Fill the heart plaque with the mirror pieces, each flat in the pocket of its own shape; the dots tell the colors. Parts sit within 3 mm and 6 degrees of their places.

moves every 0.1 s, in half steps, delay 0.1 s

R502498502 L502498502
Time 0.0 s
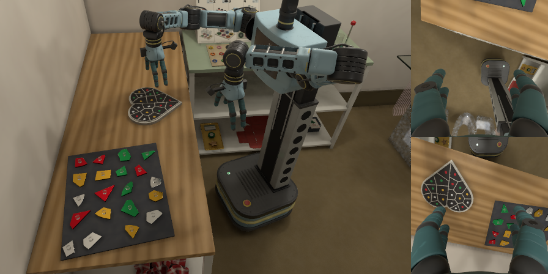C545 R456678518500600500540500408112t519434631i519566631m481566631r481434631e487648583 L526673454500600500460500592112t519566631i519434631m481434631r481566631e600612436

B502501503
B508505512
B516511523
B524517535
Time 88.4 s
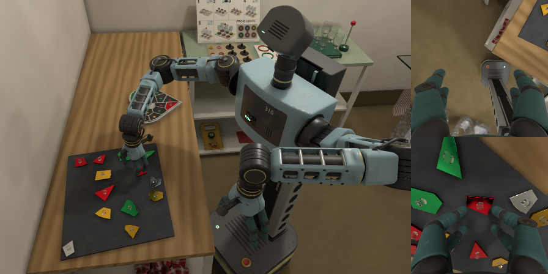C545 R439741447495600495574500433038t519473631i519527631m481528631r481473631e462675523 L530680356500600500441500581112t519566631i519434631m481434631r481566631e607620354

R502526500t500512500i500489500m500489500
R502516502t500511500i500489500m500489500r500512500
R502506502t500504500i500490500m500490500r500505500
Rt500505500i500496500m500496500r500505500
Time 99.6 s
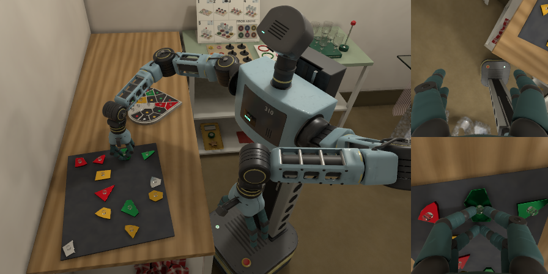C545 R423741466501600493599500514009t519488630i519513630m481506628r481494628e466671533 L530680356500600500441500581112t519566631i519434631m481434631r481566631e607620354

R525432555500482500500
R537444586500474500500
R548454611500466498500
R557466631500460498500
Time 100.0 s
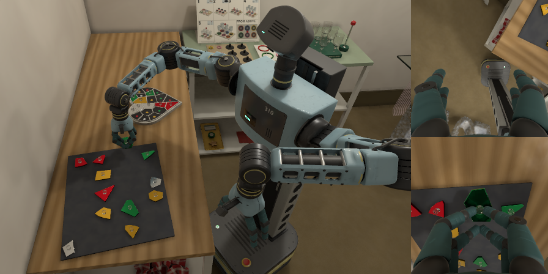C545 R428730476501600493597501525009t519488630i519513630m481506628r481494628e473666545 L530680356500600500441500581112t519566631i519434631m481434631r481566631e607620354

R561476639500456498500
R562488646502454498500
R564498646502454498500
R564508646502454498500e613460564
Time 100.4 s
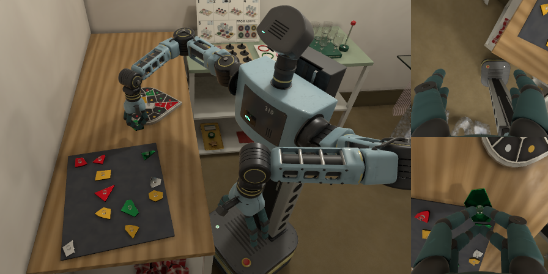C545 R438726500503600493587501549009t519488630i519513630m481506628r481494628e490658561 L530680356500600500441500581112t519566631i519434631m481434631r481566631e607620354

R562516646502456498500e615466554
R560528643502456498500e606472540
R557538635500458498500e593474527
R550544617500464498500e575480518
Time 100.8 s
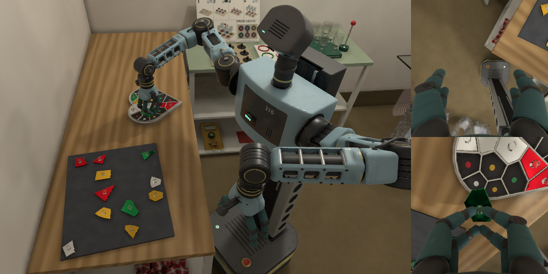C545 R447729522504600495573501568009t519488630i519513630m481506628r481494628e505654568 L530680356500600500441500581112t519566631i519434631m481434631r481566631e607619354

R539544592502472500500
R527536560502482500500
R516526535
R509516515
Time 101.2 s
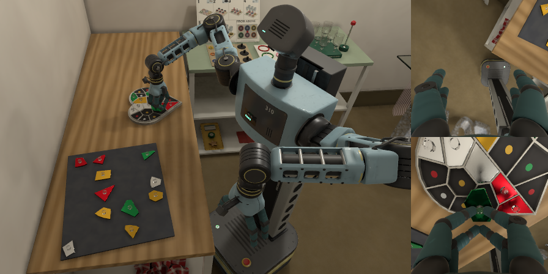C545 R454737539505600495559500580009t519488630i519513630m481506628r481494628e515651570 L530680356500600500441500581112t519566631i519434631m481434631r481566631e607619354

R504510504
R502506500
hold
hold
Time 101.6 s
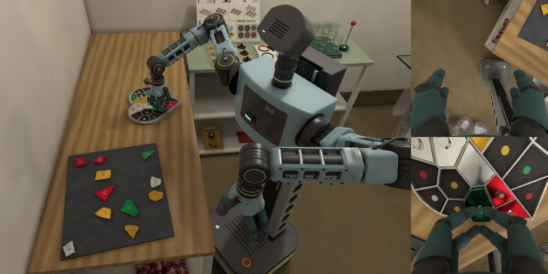C545 R455739541506600496558500581009t519488630i519513630m481506628r481494628e515651570 L530680356500600500441500581112t519566631i519434631m481434631r481566631e607619354

hold
R502502500
R502506500
R502510500
R502512500
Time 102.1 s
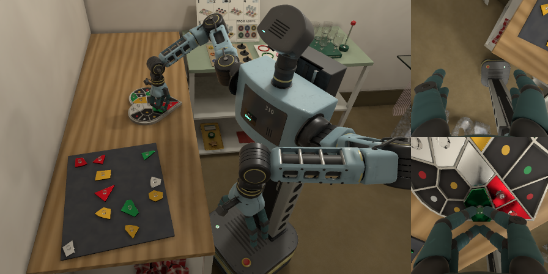C545 R455740541506600496558500581009t519488630i519513630m481506628r481494628e515651570 L530680356500600500441500581112t519566631i519434631m481434631r481566631e607619354

R502512500
R502510500t500511496i499482492
R502506500
hold
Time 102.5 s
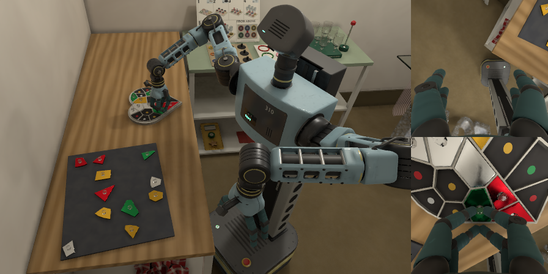C545 R455742541506600496559500581009t519488630i519513630m481506628r481494628e514652570 L530680356500600500441500581112t519566631i519434631m481434631r481566631e607619354

hold
R502500500t500508497i499486494m500492496r500508496
R502496500t500503499i500495498m500497499r500503499
R502494500t500499500i500501500m500501500r500499500
R502488500t500497500i500503500m500503500r500497500
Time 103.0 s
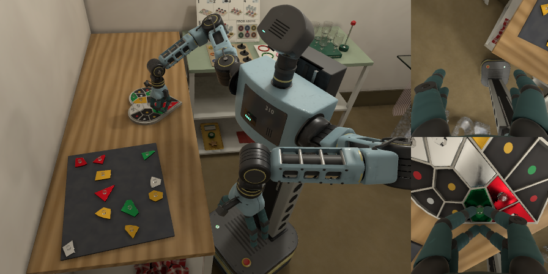C545 R455742541506600496559500581010t519488631i519514630m481506628r481494628e514652570 L530680356500600500441500581112t519566631i519434631m481434631r481566631e607619354

R502482500t500495500i500505500m500505500r500495500
R504474500t500484500i500516500m500517502r500483502
R502468496t500486500i500512500m500518502r500482502
R499466488500502500500t500491500m500515502r500485502
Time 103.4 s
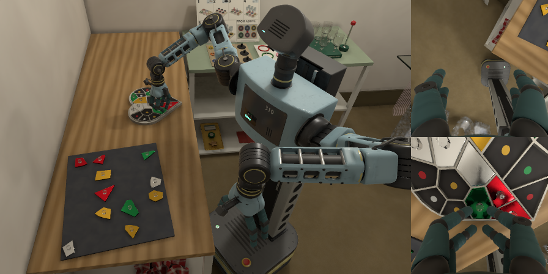C545 R455738541506600496558500581035t519474631i519526631m481519630r481481630e516651570 L530680356500600500441500581112t519566631i519434631m481434631r481566631e607619354

R488468467500504500500r500491501e490508499
R477474445500508500500i500501500m500504501
R463482414500512500500
R452488387500514500500m500502500
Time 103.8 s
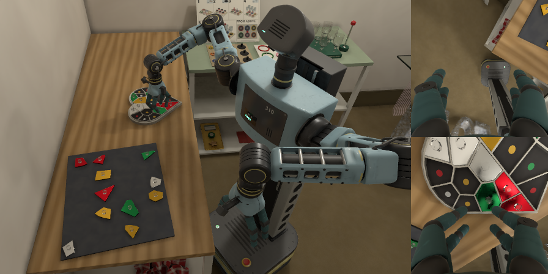C545 R451734533506600496562500579040t519472631i519528631m481527631r481472631e511652569 L530680356500600500441500581112t519566631i519434631m481434631r481566631e607619354

R445492367500516500500
R442494357498518500500m500501500
R440494353498518502500
R440496353498518502500
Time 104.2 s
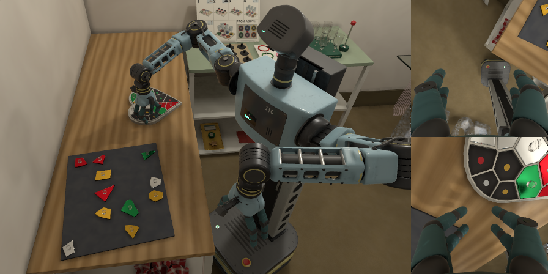C545 R442733512506600496569499573040t519472631i519528631m481528631r481472631e497656564 L530680356500600500441500581112t519566631i519434631m481434631r481566631e607619354

R440496353500518502500
R438496350500520502500
R438496350500520502500e406538391
R438498352498520502500e414528379
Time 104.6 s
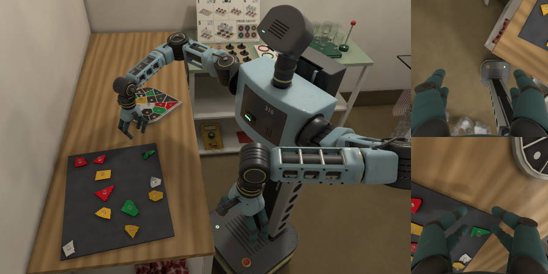C545 R429732483506600495577499563040t519472631i519528631m481529631r481472631e473666546 L530680356500600500441500581112t519566631i519434631m481434631r481566631e607619354

R438498352498518504500
R438500354500518504500
R439512359500518504500
R443526365500518504500
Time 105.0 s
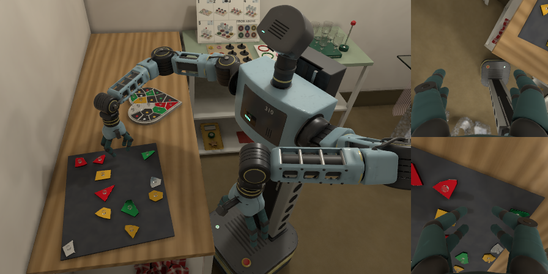C545 R419733461505600495583499556040t519472631i519528631m481529631r481472631e463669528 L530680356500600500441500581112t519566631i519434631m481434631r481566631e607619354

R452534385498516504500
R461530410498512504500
R475524445
R486518471500504504500
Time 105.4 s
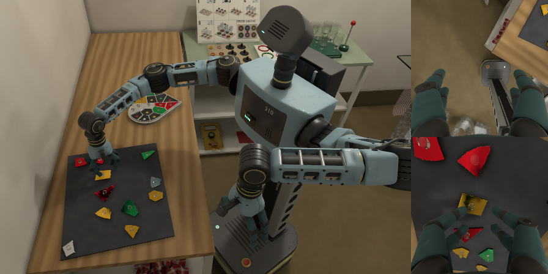C545 R411738441505600494588499548040t519472631i519528631m481529631r481472631e459673504 L530680356500600500441500581112t519566631i519434631m481434631r481566631e607619354

R493514490
R496508498
R500504500
hold
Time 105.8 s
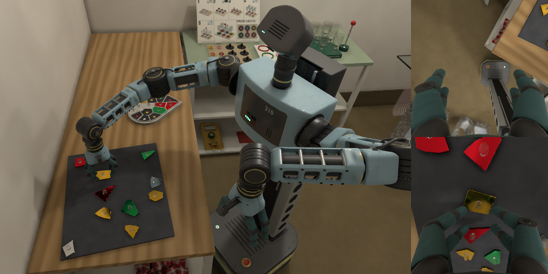C545 R409740439503600494588500547040t519472631i519528631m481529631r481472631e459674498 L530680356500600500441500581112t519566631i519434631m481434631r481566631e607619354

hold
hold
R500514504t500511500i500489500m500488500r500511500
R498526504
R498526504t500512500i500489500m500488500r500512500
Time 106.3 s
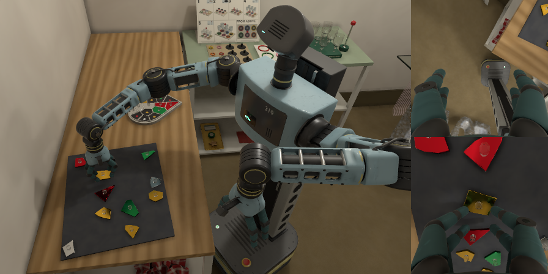C545 R409742439503600494588500547030t519477631i519524631m481524631r481476631e460674498 L530680356500600500441500581112t519566631i519434631m481434631r481566631e607619354

R500516502t500510500i500489500m500489500r500511500
R502506502t500503499i500496499m500495499r500504499
R502502502t500503500i500497500m500496500r500503500
Rt500503499i500496499m500496499r500504499
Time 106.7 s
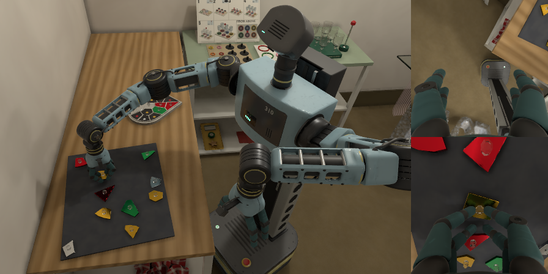C545 R409745439503600494588500547012t519486631i519514630m481513631r481487630e460676497 L530680356500600500441500581112t519566631i519434631m481434631r481566631e607619354

Rt500508497i500489496m500489496r500511496
Rt500513495i500482492m500483492r500517492
Ri500482492
Rt500512495i500482492m500488494r500512494
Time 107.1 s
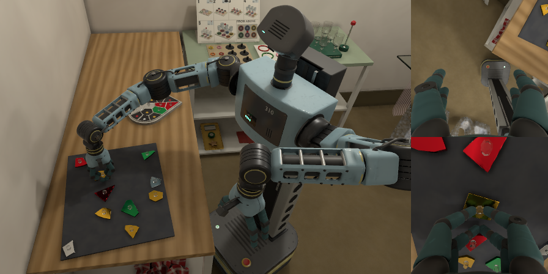C545 R409745439503600494588500547009t519488630i519513630m481505628r481494628e460676497 L530680356500600500441500581112t519566631i519434631m481434631r481566631e607619354

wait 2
R502494502
R502486502
R504464506500498500500
R507446514500496500500
R514440537500488500500
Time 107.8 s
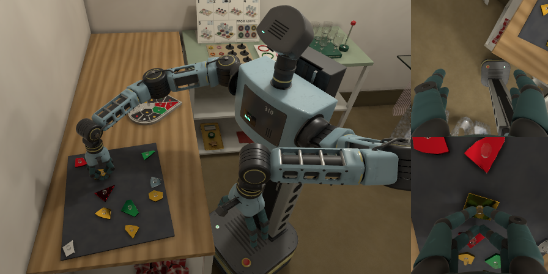C545 R409740440503600494588500548009t519488630i519513630m481505628r481494628e459674499 L530680356500600500441500581112t519566631i519434631m481434631r481566631e607619354

R521446563500476500500
R531458598500464498500
R539468626500454498500
R544476647500446498500
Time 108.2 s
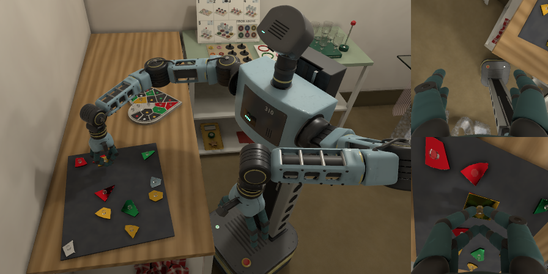C545 R413732454503600495578501563009t519488630i519513630m481505628r481494628e460670517 L530680356500600500441500581112t519566631i519434631m481434631r481566631e607619354

R548480659500442498500
R549484665500440498500
R549488665502440498500
R549492667502438498500
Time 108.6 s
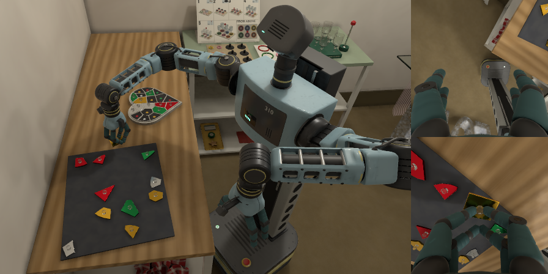C545 R420729478504600495555501583009t519488630i519513630m481505628r481494628e467667535 L530680356500600500441500581112t519566631i519434631m481434631r481566631e607619354

R547496667502438496500
R547498667502438496500
R545502667502440498500
R545504667502440498500e594470569
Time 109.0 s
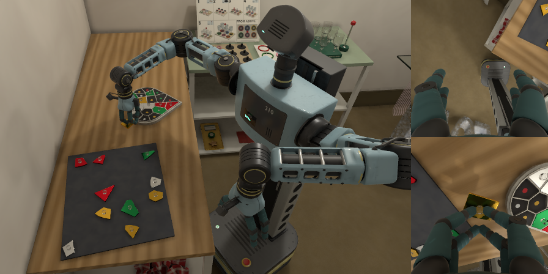C545 R428729507506600498522500598009t519488630i519513630m481505628r481494628e481662554 L530680356500600500441500581112t519566631i519434631m481434631r481566631e607619354

R543506667500440498500
R543506665500440498500
R541510664500440498500
R542516660502442500500e571480526
